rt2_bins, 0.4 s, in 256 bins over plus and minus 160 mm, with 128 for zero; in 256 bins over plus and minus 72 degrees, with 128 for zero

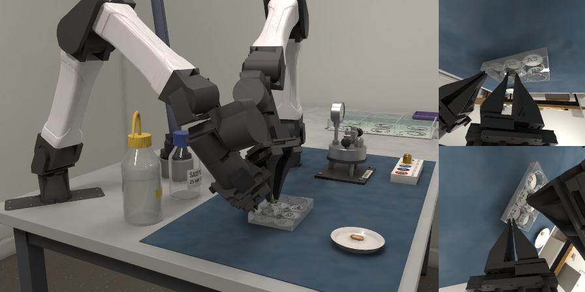R 362 15 32, 4 58 -82, 6 81 58, 4. L 337 73 36, 50 1 -87, -1 100 0, 14. Camera 1013 -354 320, -88 41 -23, 42 91 -1

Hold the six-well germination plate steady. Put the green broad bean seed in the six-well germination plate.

0 128 128 128 128 128 128 240 129 128 116 128 129 128 211
